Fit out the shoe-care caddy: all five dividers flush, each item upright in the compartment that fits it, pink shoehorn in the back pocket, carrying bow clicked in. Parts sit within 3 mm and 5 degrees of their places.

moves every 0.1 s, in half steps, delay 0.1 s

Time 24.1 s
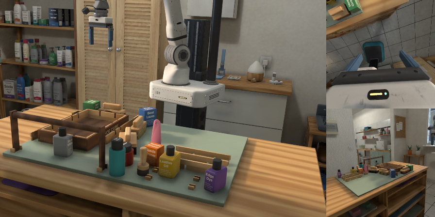C516 R427544648500600500416500555110e503457694

hold
B500500502
B499500508
B498500518
B497500532
R502500500 B496500544
R502500498 B495500556
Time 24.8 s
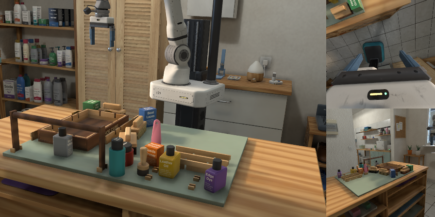C516 R430544645501600500415500552110e504457694

B494500567
B493501577
R502500498 B492501587
B491501597
B491502607
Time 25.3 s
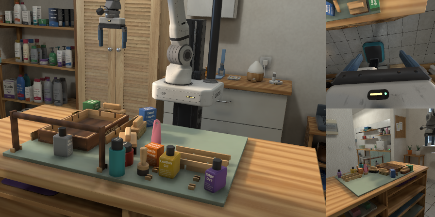C516 R445544633500600500407500537110e509457694

R500500498500498500500 B491502615
R500500500 B491503622
B491503628
B490503631
B490504633
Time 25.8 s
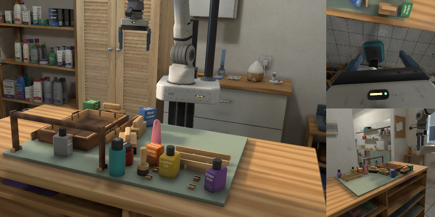C516 R473544617500600501400500509110e517457694

B491507631
B489505630
B488505627
B492510616
B492510611
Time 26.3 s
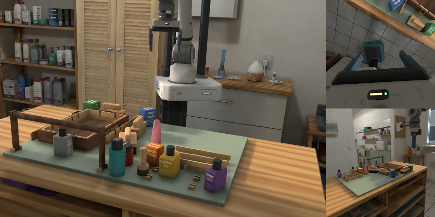C516 R507543610501600500402501478110e526457696

B491507606
B495510598
B496513588
B495509576
R484498503 B496510568
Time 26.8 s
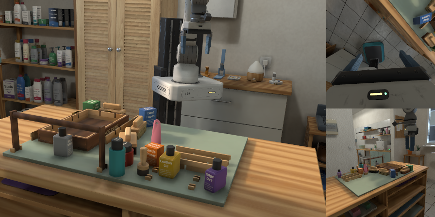C516 R538544611499600501411500455110e534457700

B498513553
B497512543
R492500501500502500500 B497512534
hold
hold
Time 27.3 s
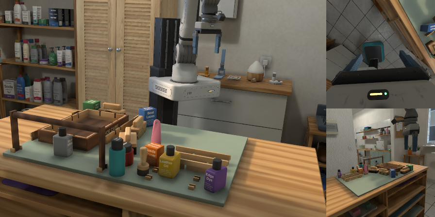C516 R549543614500600500416500446110e537457701

R500502498
hold
hold
hold
hold
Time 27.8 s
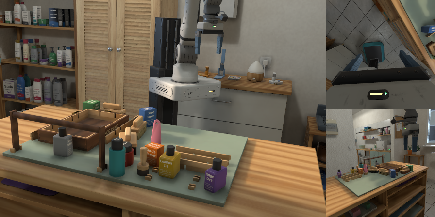C516 R551544614500600500417500445110e537457701

hold
hold
hold
B500500500
B502500497
B506500491
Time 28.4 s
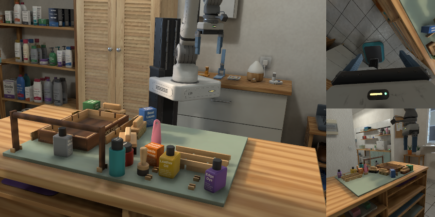C516 R550544613500600500417500445110e538457701

B512500481
B519499468
R500500498 B525499453
B531498440
R498500498 B537496428
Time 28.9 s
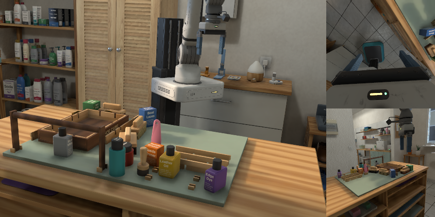C516 R551544606500600500415500447110e541457695

R498502498 B542495417
B546494409
B550492401
B554489398
R498502496 B557488398
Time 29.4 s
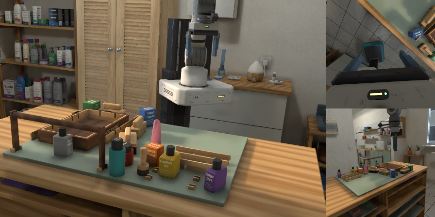C516 R538543587500600500407500463110e544457675

R498502496 B557489399
B558486403
B559483413
B556484419
B553485424
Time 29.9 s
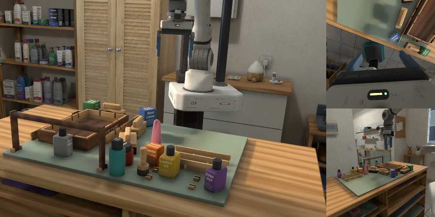C516 R508544563500600500400500492110e541457646

B552481438
B548480441
B541481441
B538478452
R498500498 B534476461
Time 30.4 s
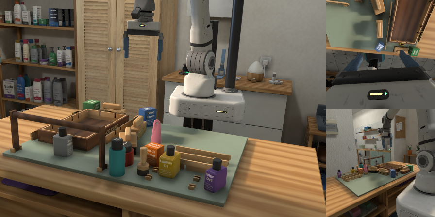C516 R482544549500600501402500518110e534457621

B527476463
R506496503 B522475470
B517473482
B511472491
B504472499
